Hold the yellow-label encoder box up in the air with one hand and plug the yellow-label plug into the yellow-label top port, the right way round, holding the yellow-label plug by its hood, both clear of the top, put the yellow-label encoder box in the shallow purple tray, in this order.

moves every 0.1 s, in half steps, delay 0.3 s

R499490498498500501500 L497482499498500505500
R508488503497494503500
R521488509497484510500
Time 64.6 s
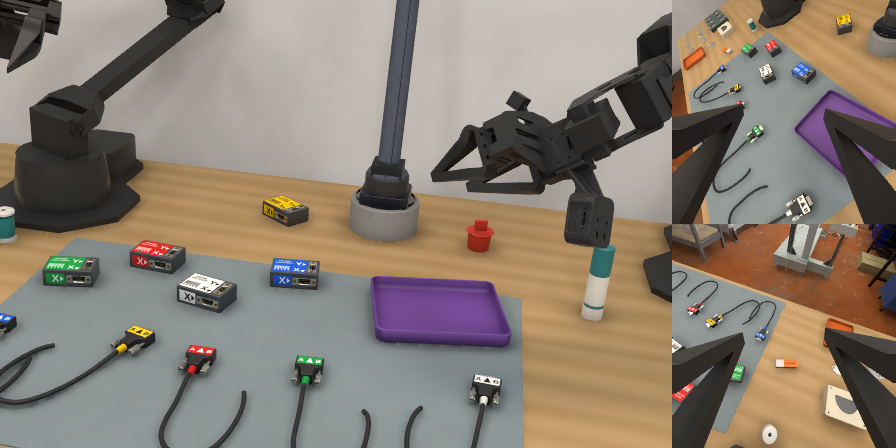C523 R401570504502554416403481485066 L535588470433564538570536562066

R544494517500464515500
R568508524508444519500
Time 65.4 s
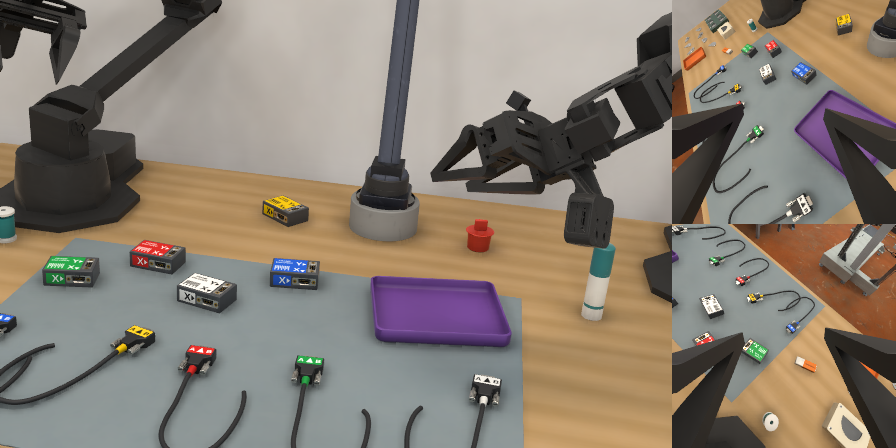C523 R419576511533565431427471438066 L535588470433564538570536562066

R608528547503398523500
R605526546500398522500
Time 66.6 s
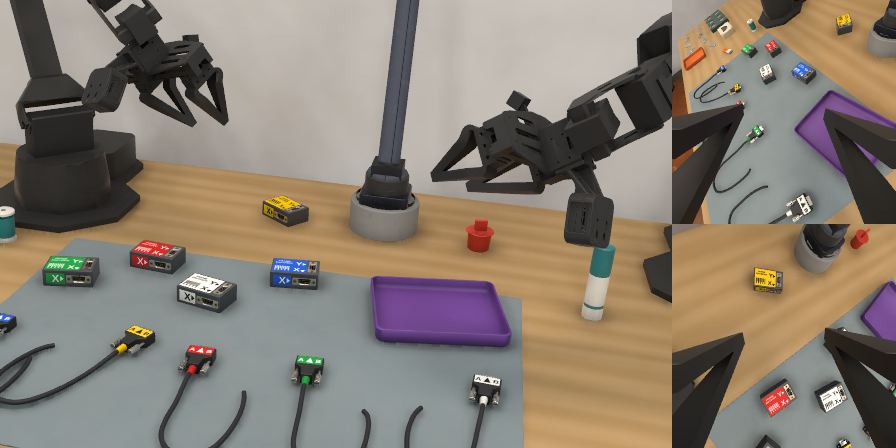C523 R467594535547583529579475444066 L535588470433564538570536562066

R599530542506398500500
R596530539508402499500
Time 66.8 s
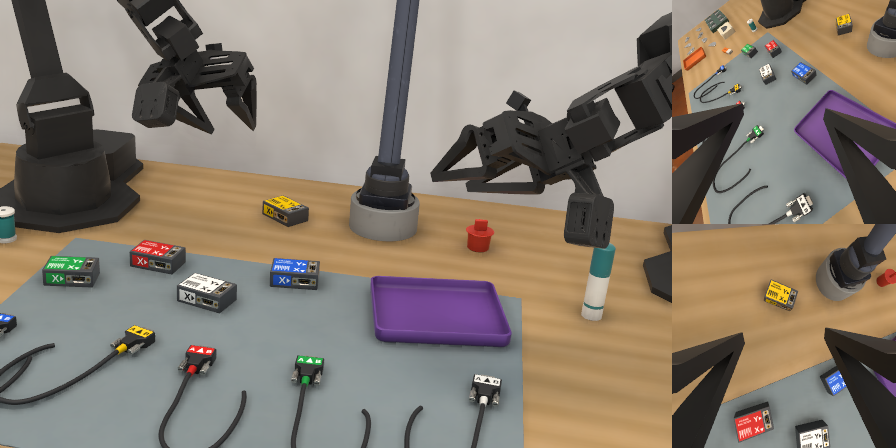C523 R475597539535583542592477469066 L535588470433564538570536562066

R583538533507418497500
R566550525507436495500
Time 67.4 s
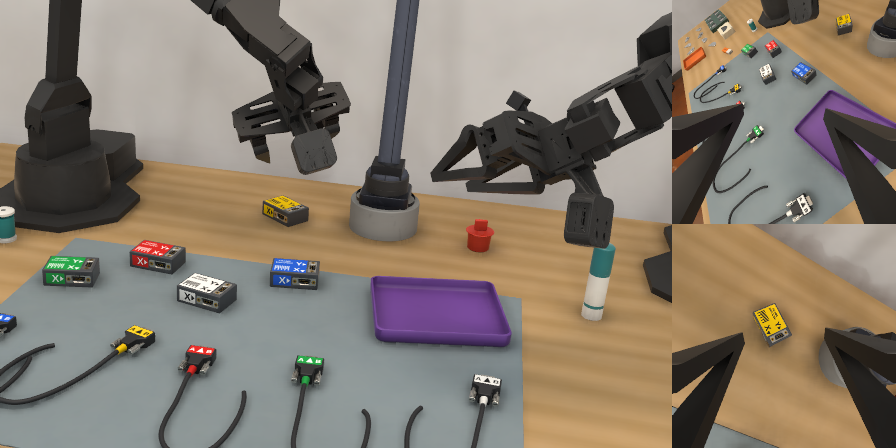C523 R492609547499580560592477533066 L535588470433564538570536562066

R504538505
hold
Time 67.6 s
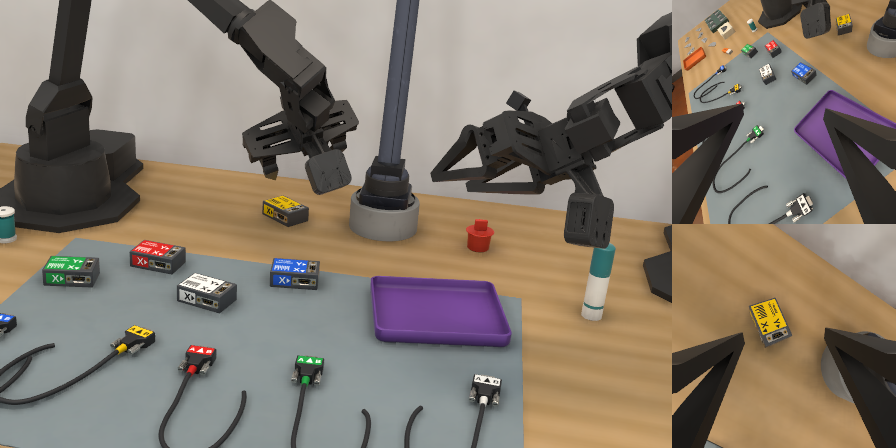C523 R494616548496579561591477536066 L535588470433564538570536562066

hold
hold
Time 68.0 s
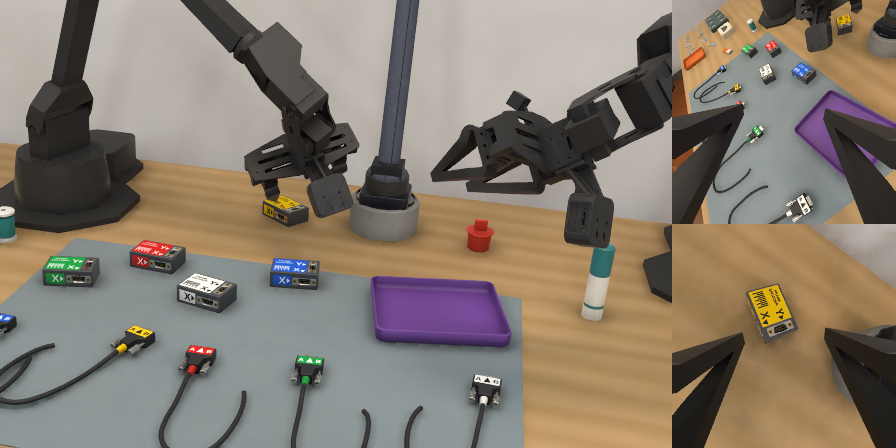C523 R494621548496579561591477536066 L535588470433564538570536562066

R496500528504500483500
R493510535504502479500
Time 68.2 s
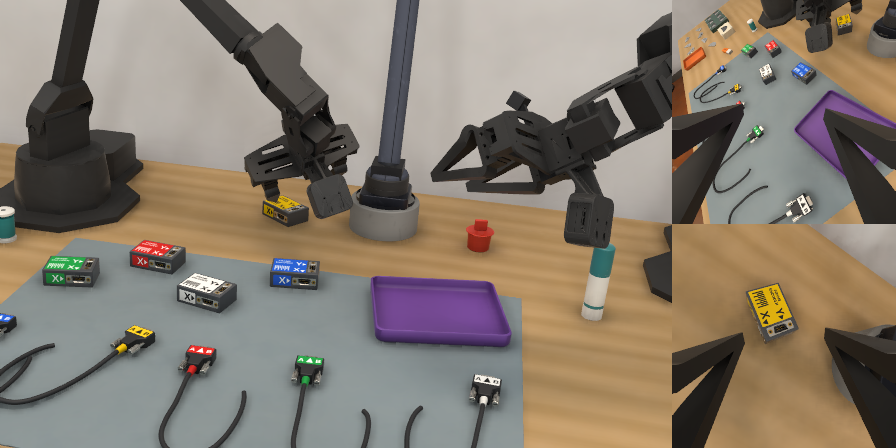C523 R494621548496579561591477536066 L535588470433564538570536562066

R493518537504504477500
R494532528
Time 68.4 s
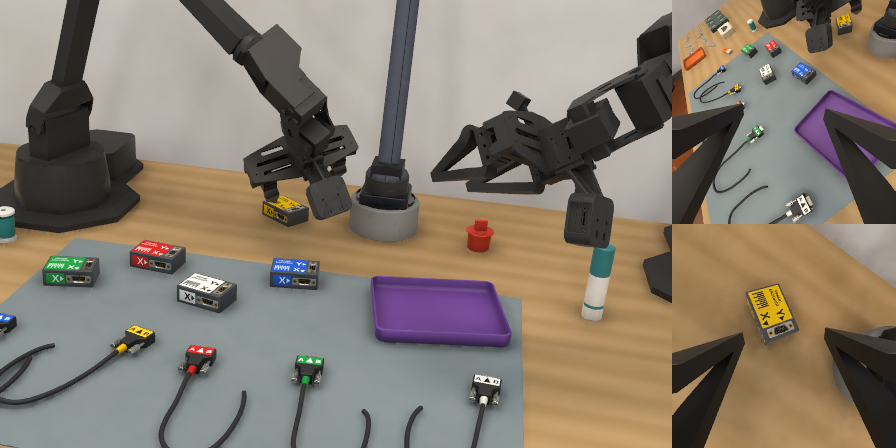C523 R493622549498578562590475535066 L535588470433564538570536562066

R497540519501502491460
R499534509500502496460
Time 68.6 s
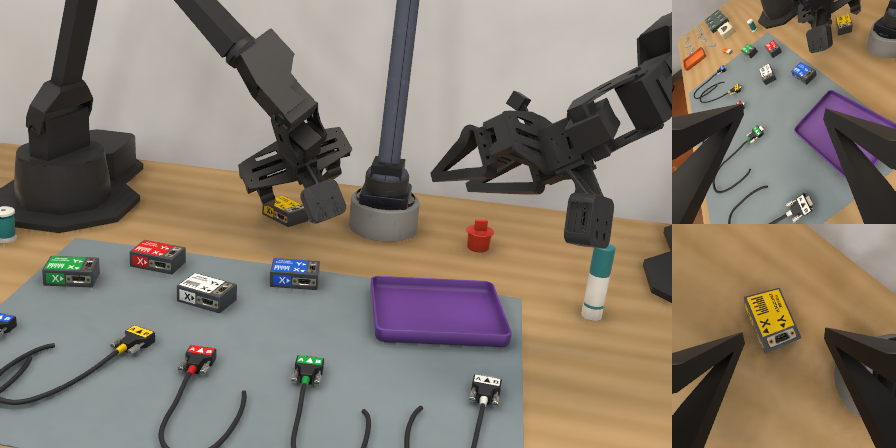C523 R492625552502578563589470534066 L535588470433564538570536562066

R502524506502500499460
R502510506502500499460
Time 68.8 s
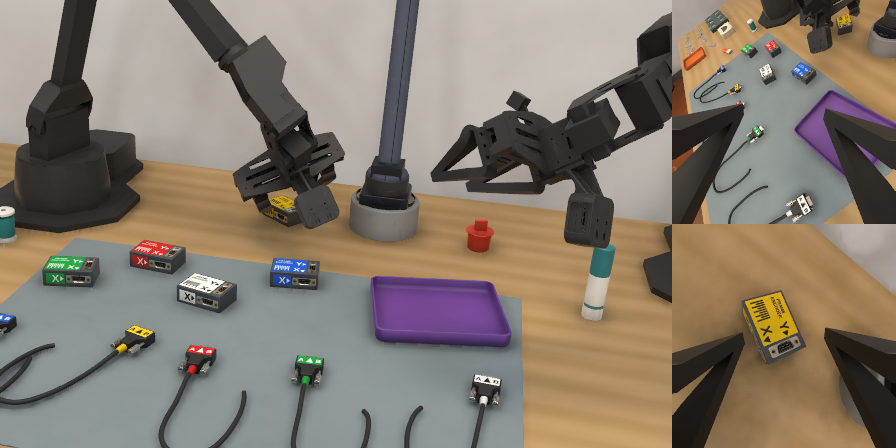C523 R491628553505577563588467533064 L535588470433564538570536562066

R502504504499498498460
R501504502499498498490
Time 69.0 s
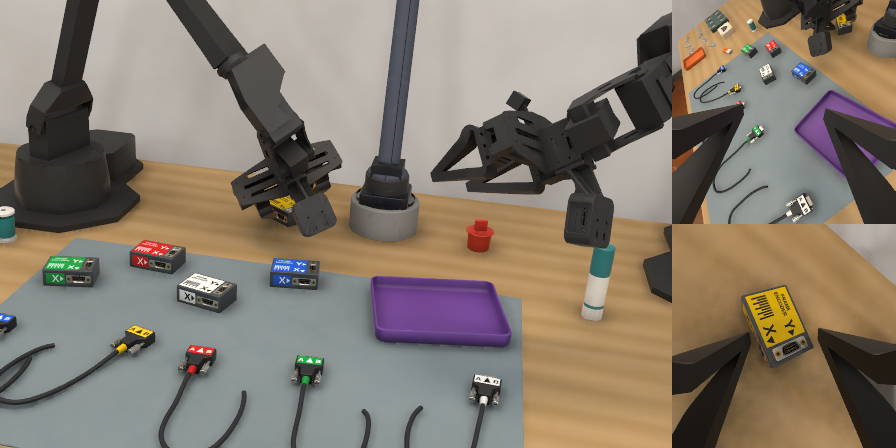C523 R491631554506577563589467532046 L535588470433564538570536562066

R501504502499498498490
R501504502499498498490
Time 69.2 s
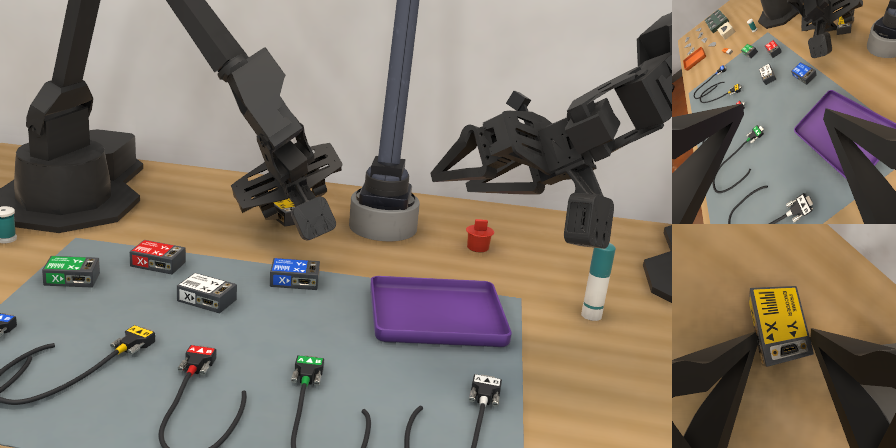C523 R492631554506577564589466532043 L535588470433564538570536562066

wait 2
R502496488
R502490473498498496500
R500490452
R494494433498500496490
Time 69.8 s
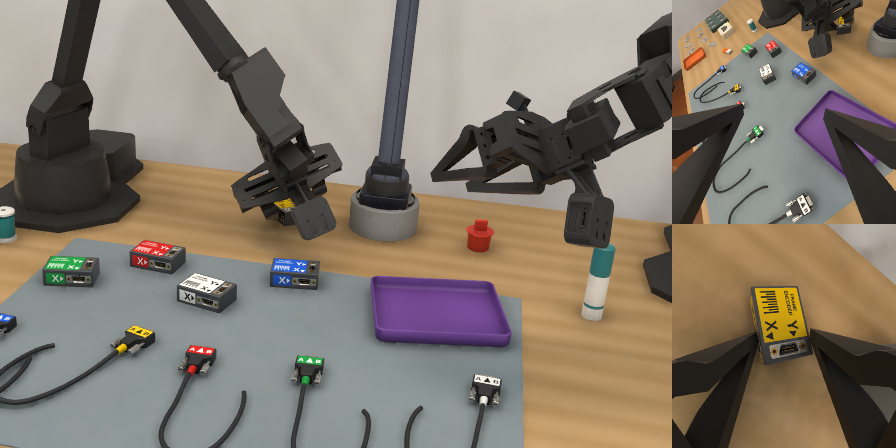C523 R492631554506577564589466532043 L535588470433564538570536562066

R492494421498500496490
R491494415497502497490
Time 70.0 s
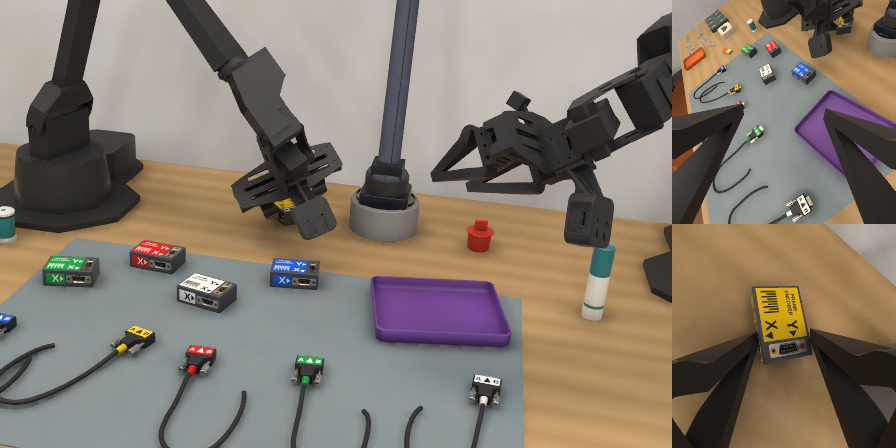C523 R491630553506576564588466532040 L535588470433564538570536562066

R493496419497502497490
R496496426
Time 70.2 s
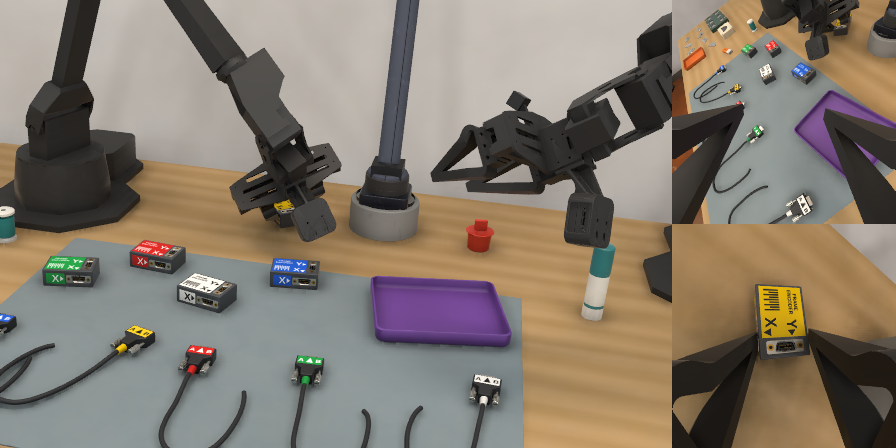C523 R491630548505576565588466533039 L535588470433564538570536562066

R498496442
R501496459497500497523
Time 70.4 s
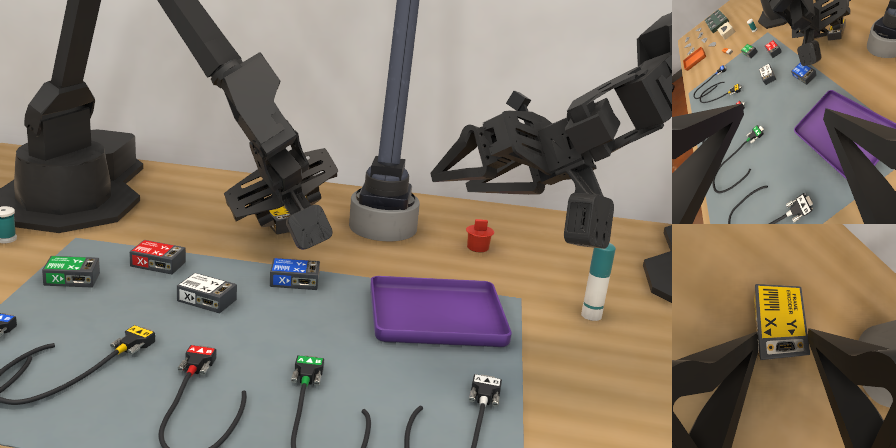C523 R489630542506576564588466532039 L535588470433564538570536562066

R502496473
hold
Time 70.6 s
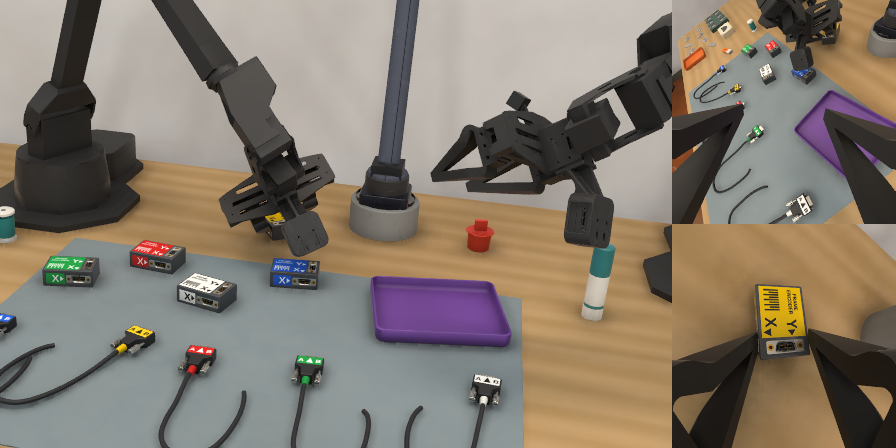C523 R489630538506576564588466532039 L535588470433564538570536562066

hold
hold
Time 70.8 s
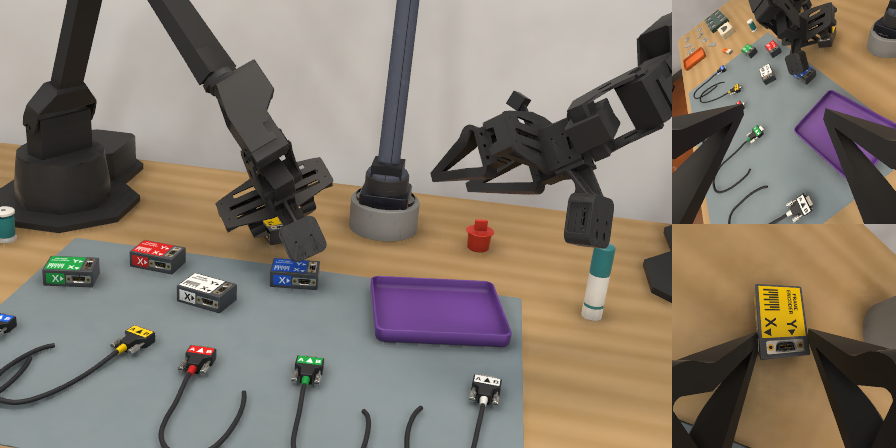C523 R488630535506576564589466532047 L535588470433564538570536562066

hold
hold
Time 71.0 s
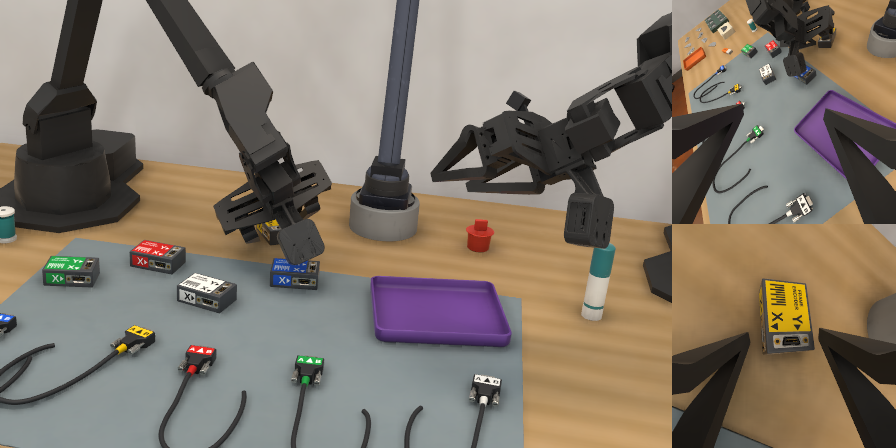C523 R488630535506577564589467532062 L535588470433564538570536562066

R510494492492496501500
R510498494482492509500
R515496494468488517500
R519494499456484520500
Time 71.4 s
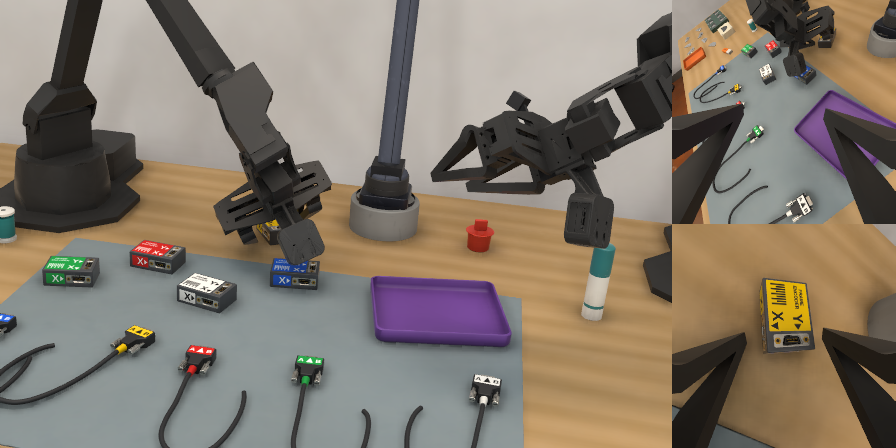C523 R488630535505577564589467532062 L535588470433564538570536562066

R519494499455482516500
R518492497461484509500
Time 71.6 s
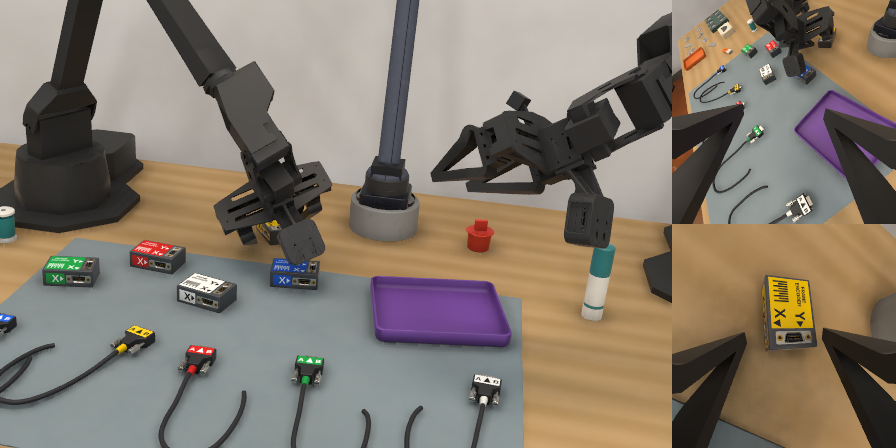C523 R488631534502580561589472535062 L535588470433564538570536562066

R519488494473488502500
hold
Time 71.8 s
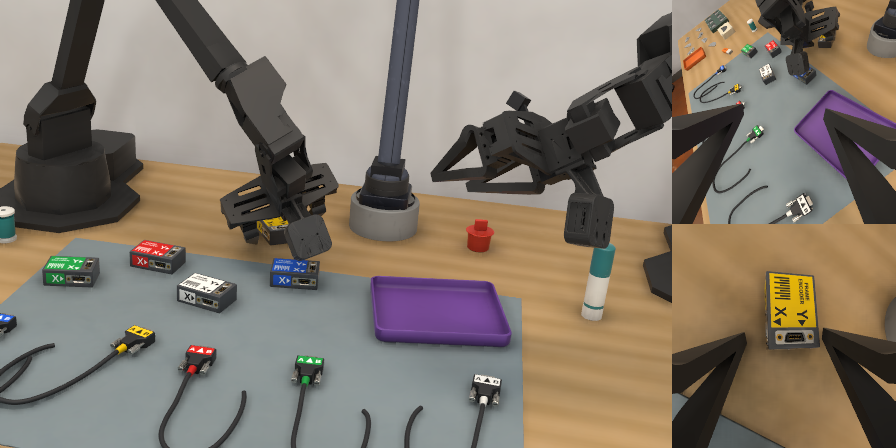C523 R488632534492585552590483541062 L535588470433564538570536562066

hold
hold
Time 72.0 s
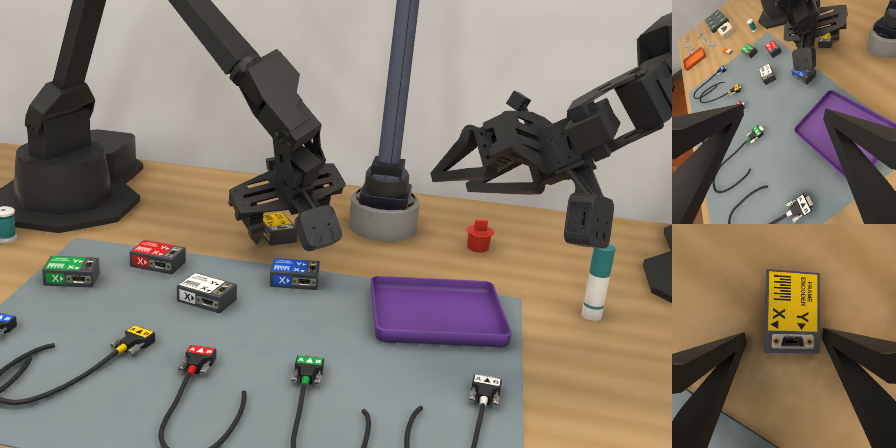C523 R488633534486589543588492546062 L535588470433564538570536562066

R512484502496506495500 L497476499496500506500
R506486510498512496500 L496472502495500509500
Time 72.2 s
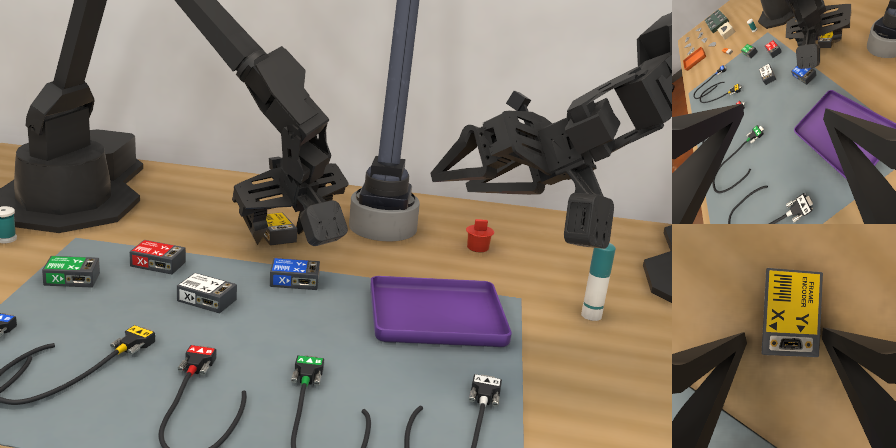C523 R488633534484590540587494548062 L535588470433564538570536562066

R504486516498518496500
R503484518498520496500
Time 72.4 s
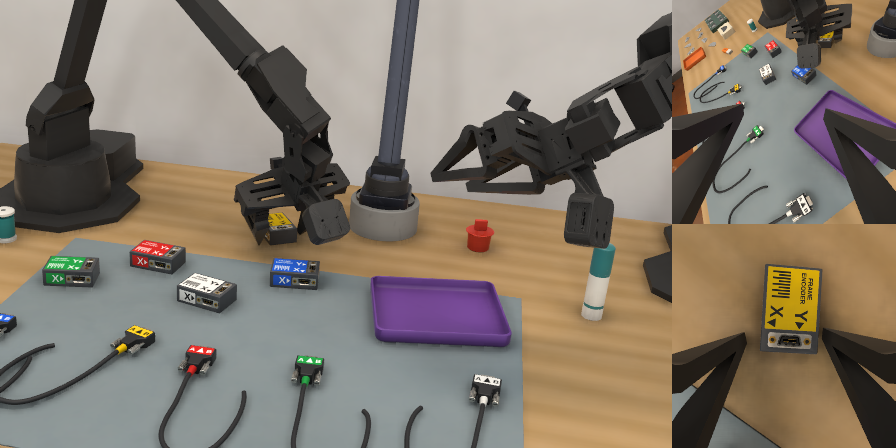C523 R488633534485591539587494548062 L535588470433564538570536562066

R503484514499516498500
R504484509498510496460
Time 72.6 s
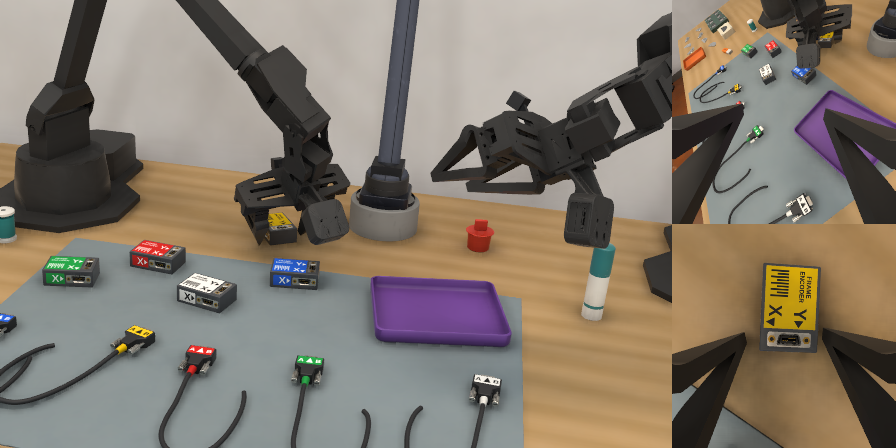C523 R488633535486591540590494544062 L535588469433564537569537562066

R507484506498506496460
R508484503498502494460
